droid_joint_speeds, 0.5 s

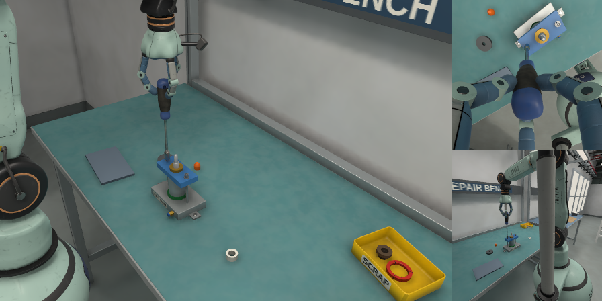R joints -6 -5 105 0 73 165, 366 41 1177, -1 1 -100, -93 -36 0, 26, tips 0 -21 146, 18 9 146, -19 11 146. Torso joints 278. Base. Camera -123 -710 1591, 57 61 -55, 74 -67 3

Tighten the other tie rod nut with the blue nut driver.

[0.00, 0.00, 0.00, 0.00, 0.00, 0.02, 0.76, 0.000, -0.054, 0.024, 0.054, 0.036, 0.030, -0.054, 0.040, 0.030, 0.000, 0.000, 0.000, 0.000]
